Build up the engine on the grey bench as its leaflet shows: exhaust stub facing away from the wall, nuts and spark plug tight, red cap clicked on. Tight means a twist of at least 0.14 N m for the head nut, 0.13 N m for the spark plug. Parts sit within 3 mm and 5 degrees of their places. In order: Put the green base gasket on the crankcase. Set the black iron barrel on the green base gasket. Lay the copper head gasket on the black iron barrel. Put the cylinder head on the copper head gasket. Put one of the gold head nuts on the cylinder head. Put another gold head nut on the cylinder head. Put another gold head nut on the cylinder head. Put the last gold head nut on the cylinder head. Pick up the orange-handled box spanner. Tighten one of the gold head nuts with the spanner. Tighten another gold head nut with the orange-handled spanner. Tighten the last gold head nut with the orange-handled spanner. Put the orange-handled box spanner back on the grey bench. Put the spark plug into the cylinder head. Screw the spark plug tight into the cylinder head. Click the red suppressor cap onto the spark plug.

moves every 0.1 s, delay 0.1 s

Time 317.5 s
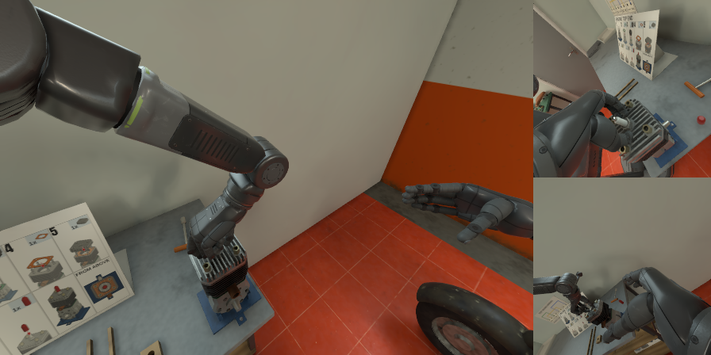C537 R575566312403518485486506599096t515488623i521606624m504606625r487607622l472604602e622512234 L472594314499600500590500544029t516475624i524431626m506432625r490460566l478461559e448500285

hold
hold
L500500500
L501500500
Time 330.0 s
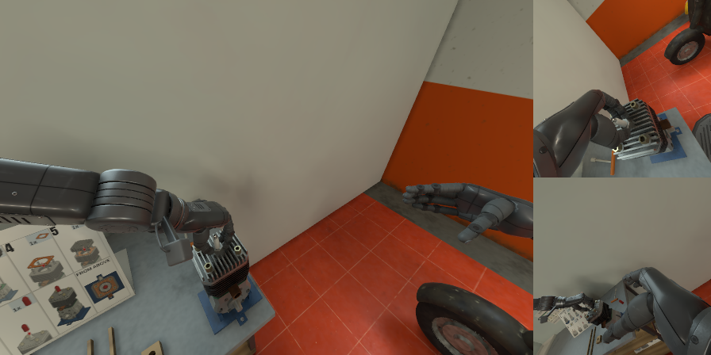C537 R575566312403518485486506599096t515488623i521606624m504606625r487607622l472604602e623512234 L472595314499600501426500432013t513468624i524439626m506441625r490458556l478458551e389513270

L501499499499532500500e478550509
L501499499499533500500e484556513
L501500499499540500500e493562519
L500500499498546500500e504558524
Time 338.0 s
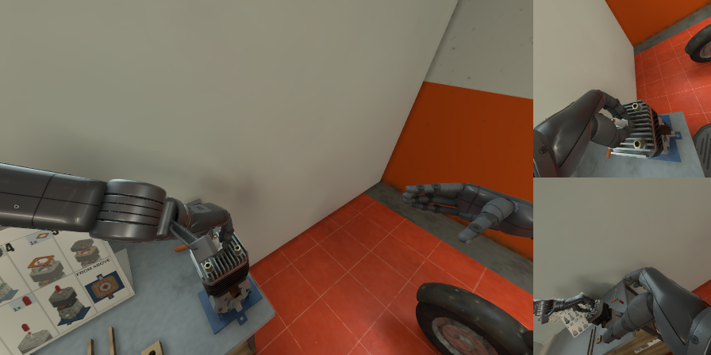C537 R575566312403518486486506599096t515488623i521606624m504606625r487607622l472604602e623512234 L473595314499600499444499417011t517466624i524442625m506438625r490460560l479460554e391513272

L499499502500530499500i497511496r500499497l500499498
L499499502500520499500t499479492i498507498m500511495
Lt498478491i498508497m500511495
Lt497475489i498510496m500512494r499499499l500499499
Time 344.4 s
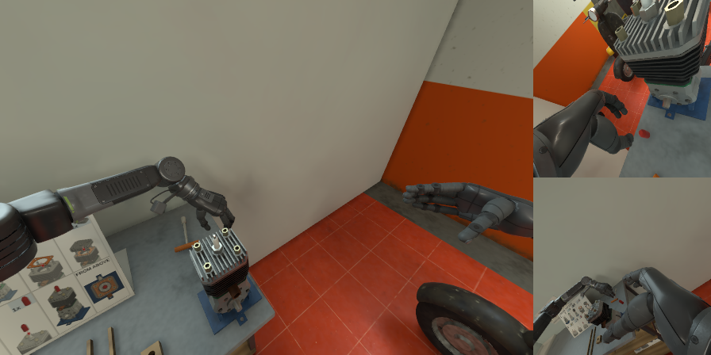C537 R575565312403518486486506599096t515488623i521606624m504606625r487607622l472604602e623512234 L460627350500600500400500507038t515479624i524427625m506426625r490460566l479461559e397561291

L498523501
L498508500
L499500500
hold
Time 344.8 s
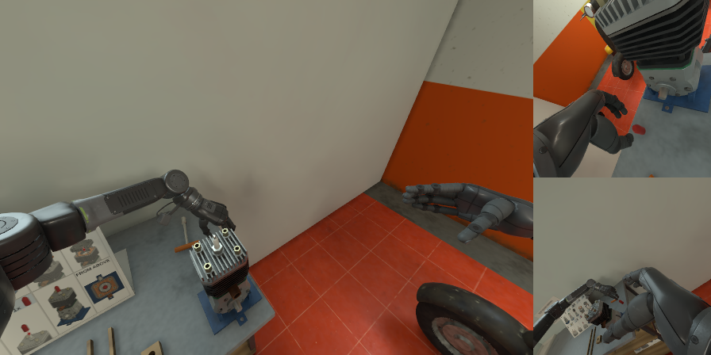C537 R575566312403518485486506599096t515488623i521606624m504606625r487607622l472604602e623512234 L460635351500600500400500507038t515479624i524427625m506426625r490460566l479461559e399567292

hold
hold
hold
L499498499
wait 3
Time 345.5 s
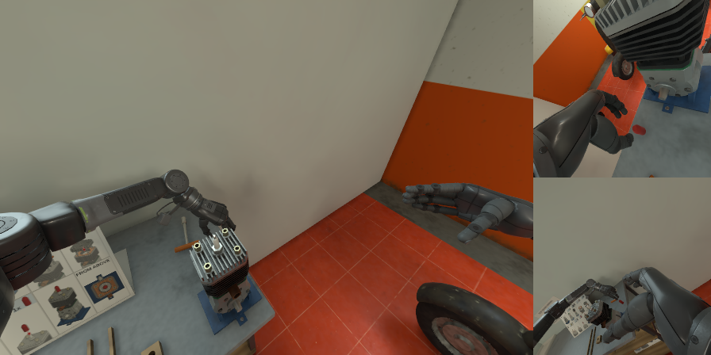C537 R575566312403518485486506599096t515488623i521606624m504606625r487607622l472604602e623512234 L460635351500600500400500507038t515479624i524427625m506426625r490460566l479461559e399567292

L499510499
L498521500
L499530499499501499500
L499529500
L499525499
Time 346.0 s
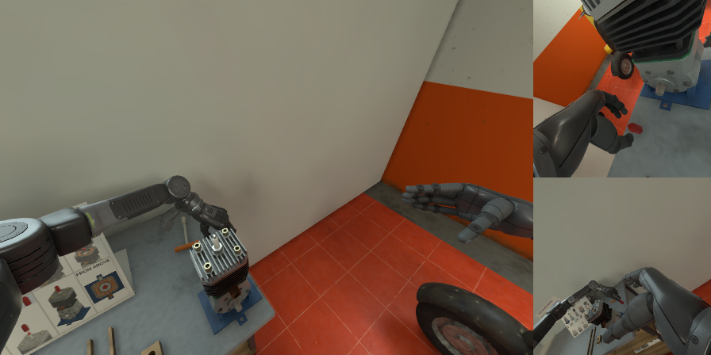C537 R575566312403518485486506599096t515488623i521606624m504606625r487607622l472604602e623512234 L460642351500600500400500507038t515479624i524427625m506426625r490460566l479461559e401571292

L499519500e506508501
L499510500
hold
hold
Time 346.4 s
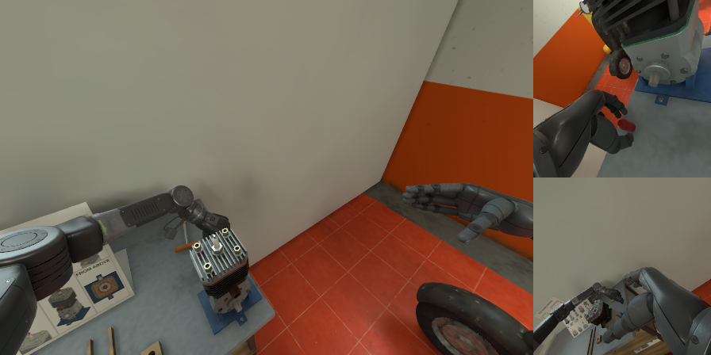C537 R575566312403518485486506599096t515488623i521606624m504606625r487607622l472604602e623512234 L460650351500600499400501508038t515479624i524427625m506426625r490460566l479461559e403575293

hold
L499500499t500495500i500505500m500505500
hold
Li500505500m500505500
Lt500496500i500505500m500505500
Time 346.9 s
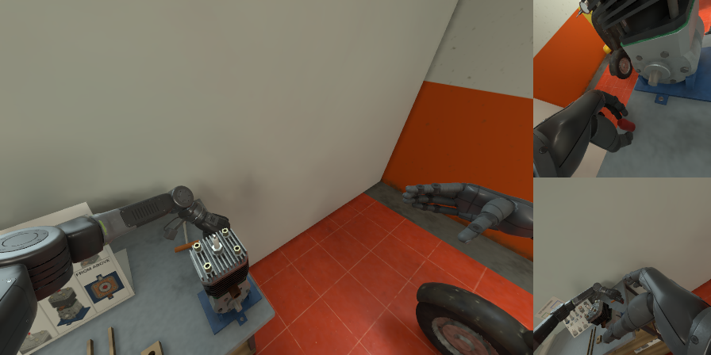C537 R575566312403518485486506599096t515488623i521606624m504606625r487607622l472604602e623512234 L460650351500600499400500508030t515475624i524432625m506431625r490460566l479461559e403575293

Lt500496500i500505500m500505500
Lt500496500i500505500m500505500
Lt500496500i500505500m500505500
Lt500496500i500505500m500505500
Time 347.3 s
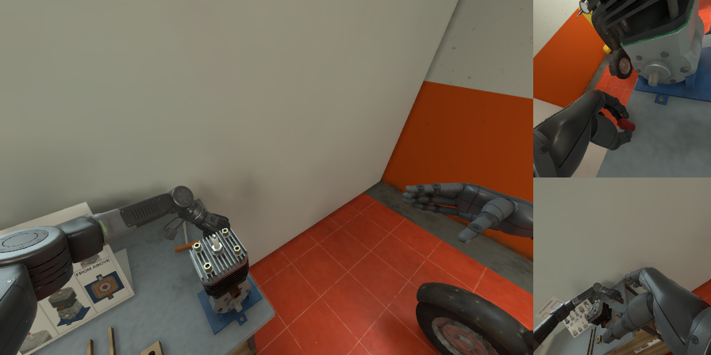C537 R575566312403518485486506599096t515488623i521606624m504606625r487607622l472604602e623512234 L460650351500600499400500508018t515471624i524438625m506437625r490460566l479461559e403575293

Lt500496500i500505500m500505500
Lt500499500i500501500m500501500
Lt501488496i499505498m500505497r500500499l500499499
Lt502477492i498510496m499510495r500500497l500499498
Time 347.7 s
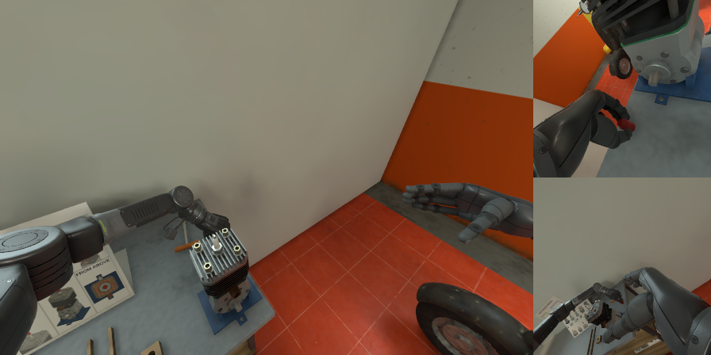C537 R575566312403518485486506599096t515488623i521606624m504606625r487607622l472604602e623512234 L460650351500600499400500508016t515470625i524440626m506439626r490460566l479461559e403575293

Lt503469487i497515494m499514493l501500497
Lt503471488m499514493r500500497l501499497
L499496499t502479492i497511496m500512495r500500497
L499491499t502481493r500500497l500500498
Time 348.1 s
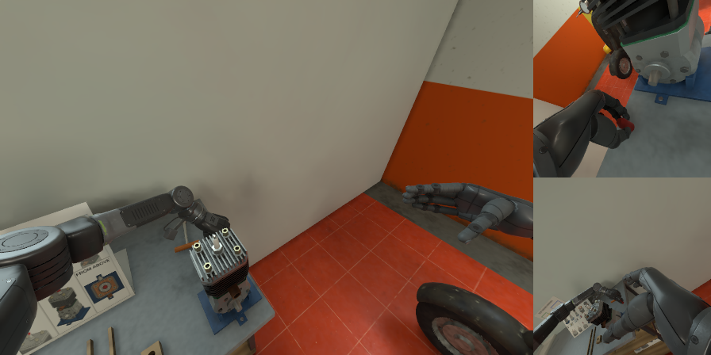C537 R575566312403518485486506599096t515488623i521606624m504606625r487607622l472604602e623512234 L460650351500600499400500508011t515467624i524441625m506440625r490460562l479460556e403575292

L499485500r500500497l500500498
L499481500t502480493l500500498
L499477499m499511495r500499497l500499498
L500473499
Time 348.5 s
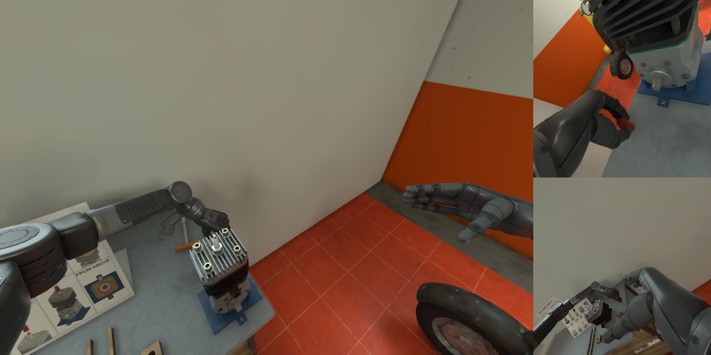C537 R575566312403518485486506599096t515488623i521606624m504606625r487607622l472604602e623512234 L459643351500600499400500508012t515467624i523441625m506440625r490460559l479460553e401572292

L500477500
L499487500r499499499l500499498
hold
hold
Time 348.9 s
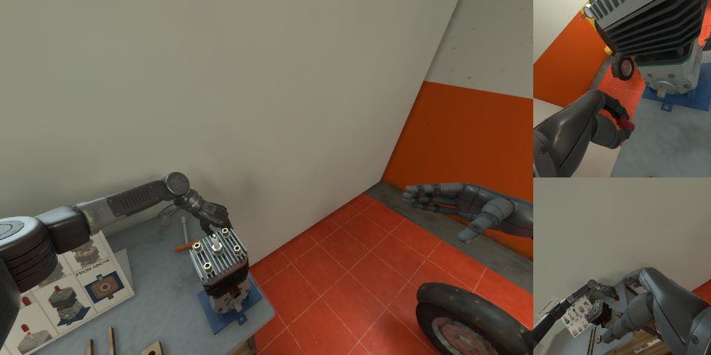C537 R575566312403518485486506599096t515488623i521606624m504606625r487607622l472604602e623512234 L460637351500600499400500508012t515467624i523441625m506440625r490458557l478458551e400569292

Li499510496r500499499
hold
hold
L500484498e496488499
L500467496500502500500e494479500
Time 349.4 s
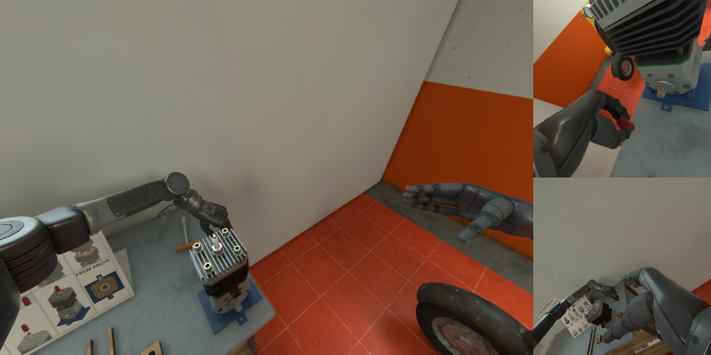C537 R575566312403518485486506599096t515488623i521606624m504606625r487607622l472604602e623512234 L460637351500600499400500508012t515467624i524442625m506440625r490458556l478458551e400569292

L500450495501504500500t502478492i497510496m499512494e492472499
L501444492500505500500t502480493i497510497m500511495e492472497
L502439491500505499500e492470496
L503440488499506499500t502478492i498511496m500512495e495470498
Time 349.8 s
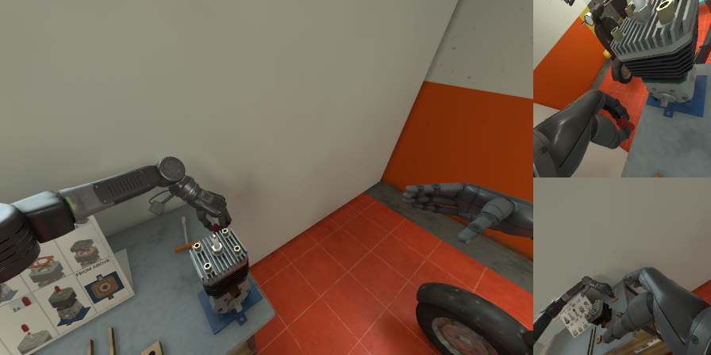C537 R575566312403518485486506599096t515488623i521606624m504606625r487607622l472604602e623512234 L460622349500600500401500512012t515467624i524441625m506440625r490458556l478458551e397560291

L503442486499508500500t503475490i498513495m499513494
L504441483499509500500t503472489i498514495m499515493
L506444480499511499500t503475490i498512495m499514493
L507444475499513499500t503473489i497513495m499515493e500474496
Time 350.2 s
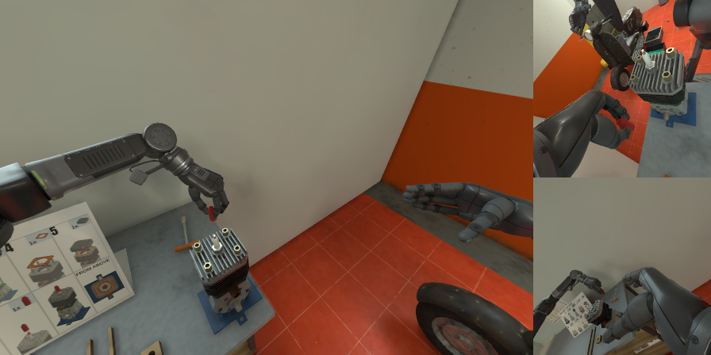C537 R575565312403518485486506599096t515488623i521606624m504606625r487607622l472604602e623512234 L462598344501600499402501522011t515467624i524442625m507440625r490458556l478458551e395549290

L508448470499515499500t503475490i497512495m499514493
L511452464499517499500t503477491i497511496m499513494r500499499
L513464457498521499500t503475490
L514474452498524499500t503472489i497513495m498515493e504488500
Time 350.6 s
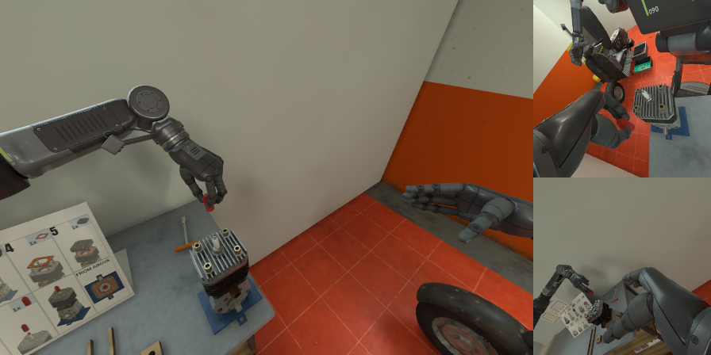C537 R575566312403518485486506599096t515488623i521606624m504606625r487607622l472604602e623512234 L465578333502600499408502540012t515467624i524442625m507440625r490457556l478458551e395540289

L513490455498524499500t504471488i498514494m499516492
L511503464498521499500
L506507479498513499500
L502503492t503475489i497512495m499514493
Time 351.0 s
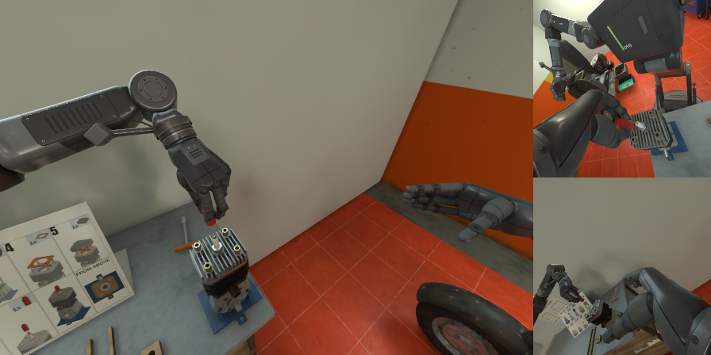C537 R575565312403518485486506599096t515488623i521606624m504606625r487607622l472604602e623512234 L471572316502600496425504566011t515467624i524442625m506440625r490457555l478458550e396538289

L499500499499501500500t502480493i497509497m499511495
hold
hold
L499503500i498510496
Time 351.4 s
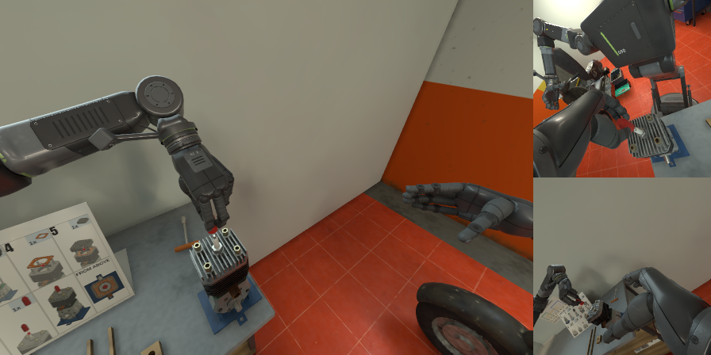C537 R575565312403518485486506599096t515488623i521606624m504606625r487607622l472604602e623512234 L471573314502600495429505570012t515467624i524441625m505440625r490457555l478458550e397539290

L499506500499500499500
L499508500498499499500
L499508500
hold
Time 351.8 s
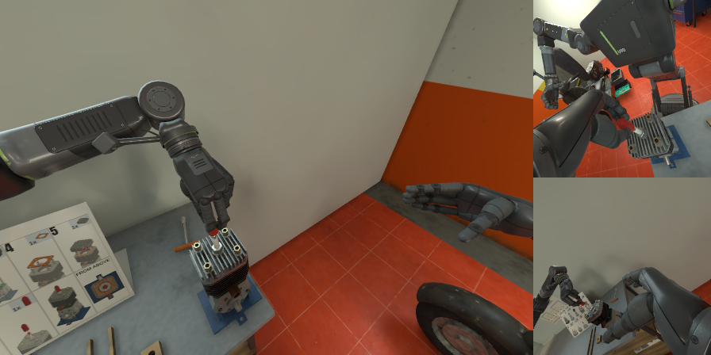C537 R575565312403518486486506599096t515488623i521606624m504606625r487607622l472604602e623512234 L472576314503600493428507569012t515468624i523442625m505440625r490457555l478458550e396541290

hold
hold
L499499499501501500500
L499500499502501500500
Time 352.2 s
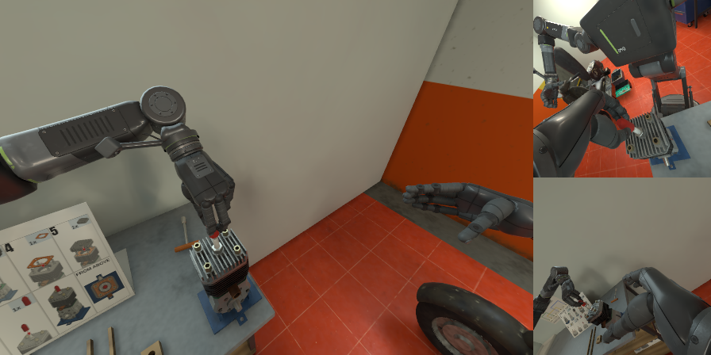C537 R575565312403518485486506599096t515488623i521606624m504606625r487607622l472604602e623512234 L472577314503600493428507569012t515468624i523442625m505440625r490457555l478458550e396541290

L499503499
L499506499
L499508499
L499509500e500500500
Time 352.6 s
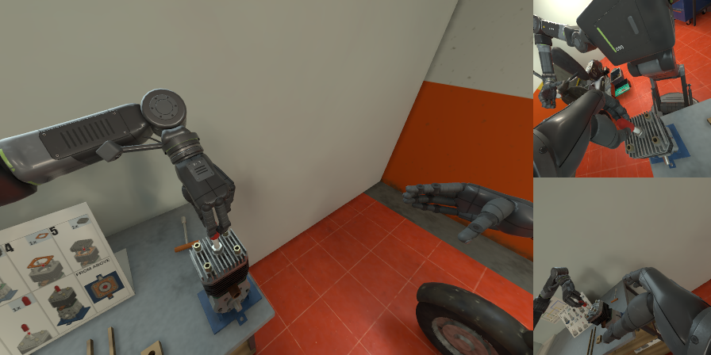C537 R575565312403518485486506599096t515488623i521606624m504606625r487607622l472604602e623512234 L472578314503600495429506570012t515468624i523442625m505440625r490457555l478458550e396541290

L499509500e500500500
L499508499e499503500
Le499503500
L499501500
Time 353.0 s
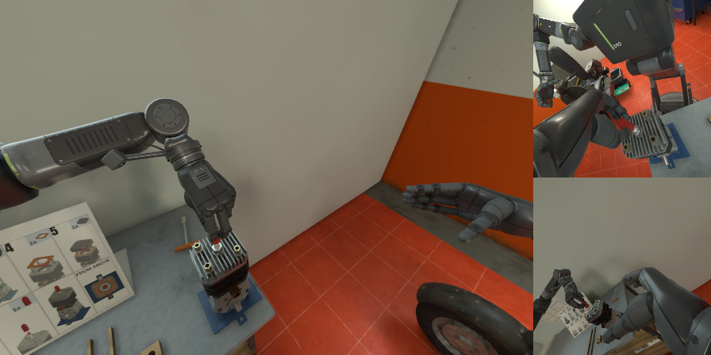C537 R575566312403518485486506599096t515488623i521606624m504606625r487607622l472604602e623512234 L472582314503600494429506570012t515468624i523442625m505440625r490457555l478458550e396542290

hold
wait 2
L499503499
L499508499
L499510500
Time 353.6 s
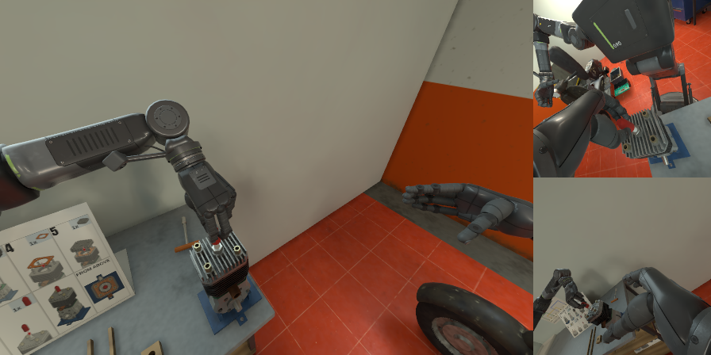C537 R575566312403518485486506599096t515488623i521606624m504606625r487607622l472604602e623512234 L472583314503600495429506570012t515468624i523442625m505440625r490457555l478458550e395544290

L499509500
L499506500t501478492i498510496m500512495
Lt502475491i498512496m500513494
L499505500t502472489i498513495m500514493
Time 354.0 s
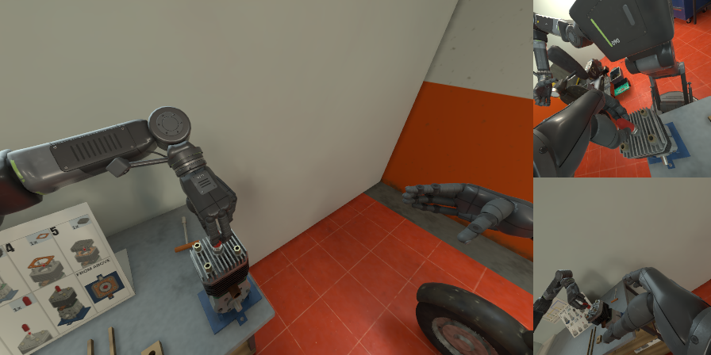C537 R575566312403518486486506599096t515488623i521606624m504606625r487607622l472604602e623512234 L472585314503600495429506570011t515467624i523442625m506440625r490457555l478458550e396545290

Lt503471488i498514495m500515493
Lm499515493
L499502500t502471488
L498498499
L499496500
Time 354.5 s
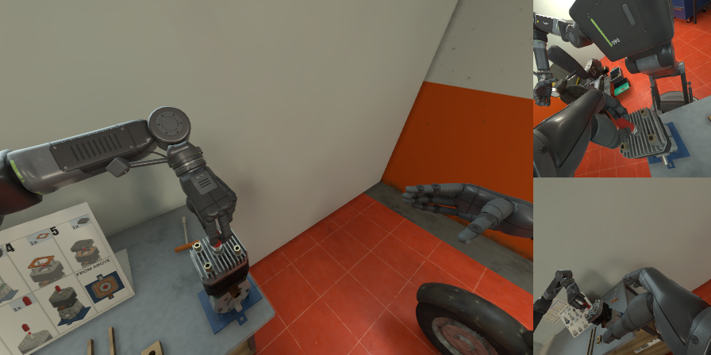C537 R575566312403518486486506599096t515488623i521606624m504606625r487607622l472604602e623512234 L472585314503600495429505570011t515467624i525443625m505440625r490457555l478458550e395544290

L499496500
Lt503475490i497511496m500515493
Lt503472488i496513495m500516492
Li496513494
Lt502478492i497510496m500512494
L499499500t501493498i500504499m500504498
L499500500t500501500i501500500m500499500
Lt500501500i501499500m500499500
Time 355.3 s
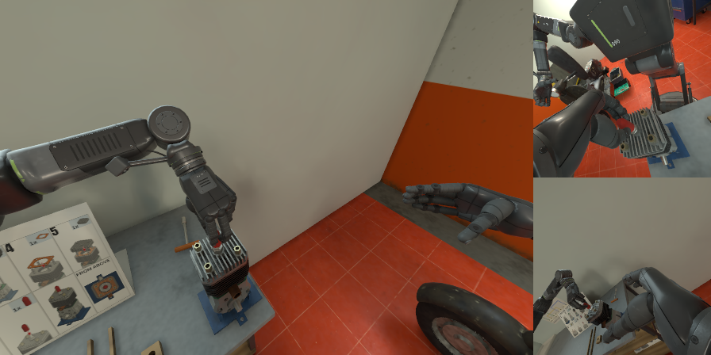C537 R575566312403518485486506599096t515488623i521606624m504606625r487607622l472604602e623512234 L472585314503600494429506570012t515468624i525442626m505439626r490457555l478458550e396544290

L499501499t500501500i500498500m500498500
Lt500502500i500498500m500498500
Lt500505500i500493500m500495500r500501501l500501501
Lt500511500i499488500m500490500r500501502l501503503
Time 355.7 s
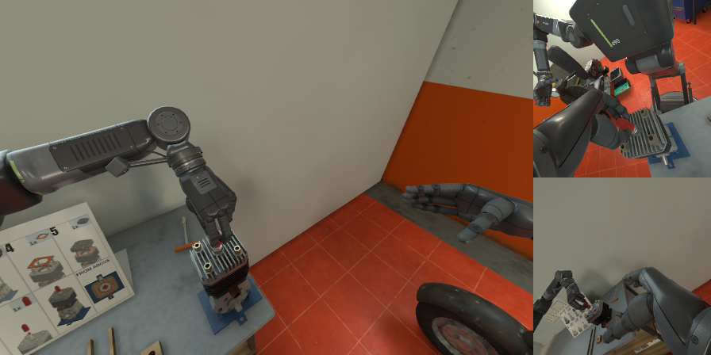C537 R575566312403518485486506599096t515488623i521606624m504606625r487607622l472604602e623512234 L472585314503600495429506570018t515470624i525439626m505437626r490457555l478458550e395545290

Lt500509500r500502506l500501504
Lt500505500m501495500r500501504l500501503
L498500500r500501507l501500506
Lm501500499r500501505
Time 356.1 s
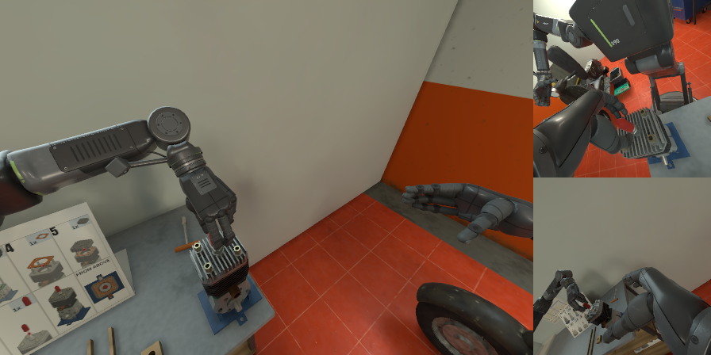C537 R575566312403518485486506599096t515488623i521606624m504606625r487607622l472604602e623512234 L472585314503600495429506570037t515479624i524428626m506428626r490459561l478460555e395545290

Lr500501504
hold
Lr500500501l500500501
L499499499
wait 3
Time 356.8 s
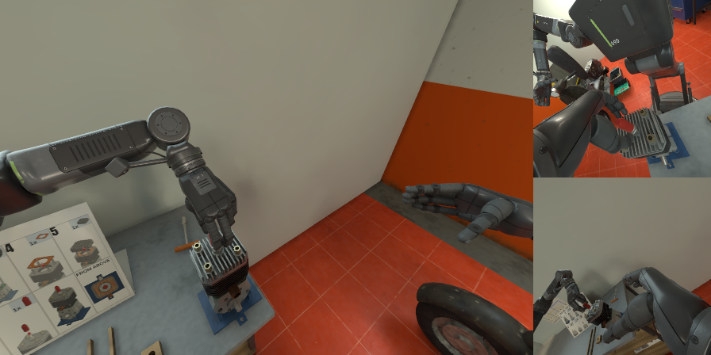C537 R575566312403518485486506599096t515488623i521606624m504606625r487607622l472604602e623512234 L472585314503600495429506570037t515479624i524428626m506428625r490460566l479461560e395545290

hold
L499488500
L499476500e503487500
L498465499e503480498
L494461497
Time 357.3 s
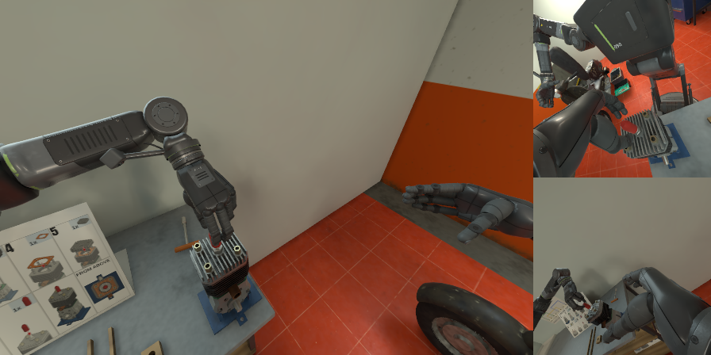C537 R575566312403518485486506599096t515488623i521606624m504606625r487607622l472604602e623512234 L471578314503600495429506570037t515479624i524428626m506428625r490460566l479461560e396541289

L482463493
L469467488
L460474485e476492478
L458477484e476493476
